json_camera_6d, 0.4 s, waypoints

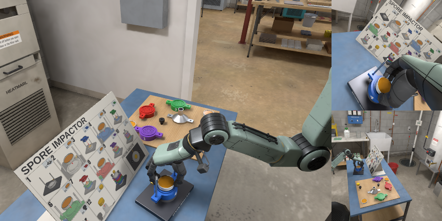R 2 228 796, -3 82 57, -97 -17 20, 48, tips 20 22 148, 31 90 150, 8 89 149, -13 52 67. Base. Camera 1520, 3 -82 -57
{"arm": {"position": [0.002, 0.228, 0.796], "rotation": [-0.256, 0.545, -0.798, -0.966, -0.167, 0.196], "gripper": 0.048, "thumb": [0.020, 0.022, 0.148], "index": [0.031, 0.090, 0.150], "middle": [0.008, 0.089, 0.149], "ring": [-0.013, 0.052, 0.067]}, "base": [0.000, 0.000, 0.000]}

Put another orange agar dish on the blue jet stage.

{"arm": {"position": [0.002, 0.233, 0.799], "rotation": [-0.257, 0.545, -0.798, -0.966, -0.167, 0.197], "gripper": 0.034, "thumb": [0.021, 0.032, 0.147], "index": [0.030, 0.084, 0.149], "middle": [0.008, 0.085, 0.148], "ring": [-0.013, 0.052, 0.067]}, "base": [0.000, 0.000, 0.000]}
